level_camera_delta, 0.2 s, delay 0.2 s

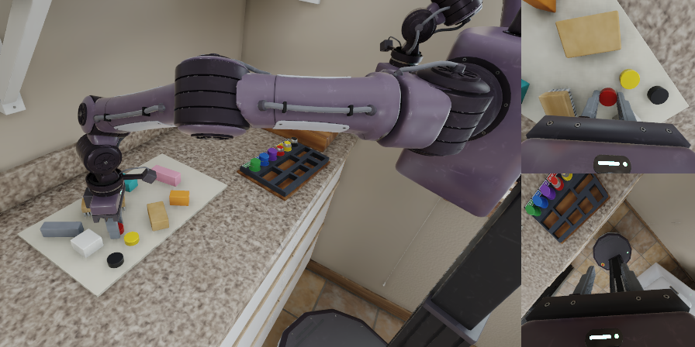R 362 286 722, 0 100 0, 95 0 31, 48. L -271 555 488, 0 100 0, 21 0 -98, 31. Base. Camera 577, 8 59 81, 99 -13 0

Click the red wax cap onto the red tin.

R500500500 L509452509500499500469
